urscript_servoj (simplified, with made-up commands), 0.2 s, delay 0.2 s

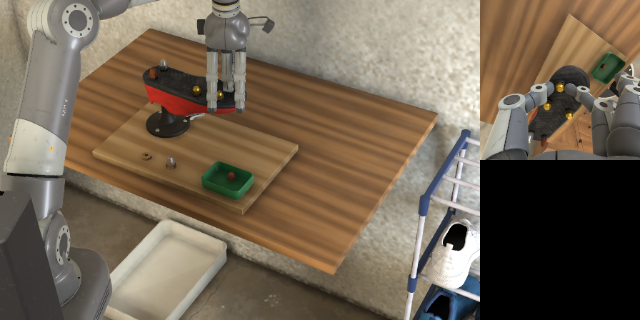R joints -3 40 -42 70 -3 95 108, 657 -235 190, 0 0 -100, -99 -12 0, 19, tips 0 -23 175, 30 106 171, 0 19 177, -30 107 171. Torso joints 683. Camera -824 -575 1211, 75 16 -64, 19 -98 -3
servoj([-0.0450, 0.6995, -0.7254, 1.2193, -0.0488, 1.6569, 1.8803])
rq_move(223)
set_thumb([0.000, -0.023, 0.175])
set_index([0.030, 0.106, 0.171])
set_middle([0.000, 0.019, 0.177])
set_ring([-0.030, 0.107, 0.171])
set_torso([0.683])

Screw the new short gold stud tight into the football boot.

servoj([0.0087, 0.6741, -0.6244, 1.2170, -0.1103, 1.6361, 1.5274])
rq_move(215)
set_thumb([0.000, -0.024, 0.175])
set_index([0.030, 0.119, 0.162])
set_middle([0.000, 0.022, 0.177])
set_ring([-0.030, 0.118, 0.163])
